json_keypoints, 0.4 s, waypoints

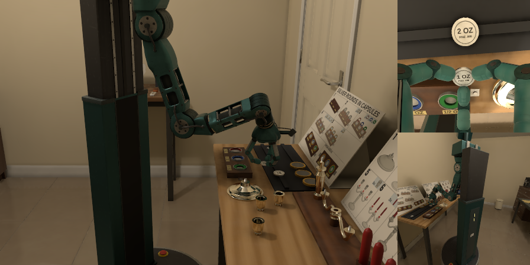R 410 194 50, 1 0 -100, 7 -100 0, 26, tips 0 -22 136, 18 11 136, -18 11 136. Base. Camera 968 -994 602, -55 77 -32, 81 58 0
{"arm": {"points": [409.4, 194.6, 169.8, 408.9, 217.2, 49.7, 411.9, 171.4, 49.9], "thumb": [0.0, -21.5, 135.7], "index": [18.2, 10.5, 136.3], "middle": [-18.4, 10.6, 136.1]}, "base": [0.0, 0.0, 0.000]}

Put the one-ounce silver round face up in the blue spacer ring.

{"arm": {"points": [327.0, 223.5, 167.8, 326.3, 238.5, 47.7, 328.3, 208.0, 47.8], "thumb": [0.0, -20.2, 134.9], "index": [14.2, 8.5, 133.9], "middle": [-14.4, 8.6, 133.8]}}
